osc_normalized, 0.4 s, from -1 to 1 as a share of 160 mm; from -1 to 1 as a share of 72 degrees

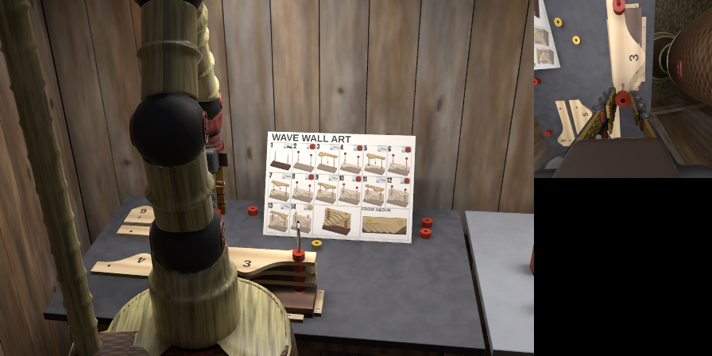R 417 -8 243, 1 0 -100, -98 19 -1, 27. Camera -888 -145 1015, 88 1 -47, -2 -100 -4

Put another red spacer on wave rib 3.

[-0.001, 0.001, -0.285, 0.000, 0.000, 0.000, 0.76]
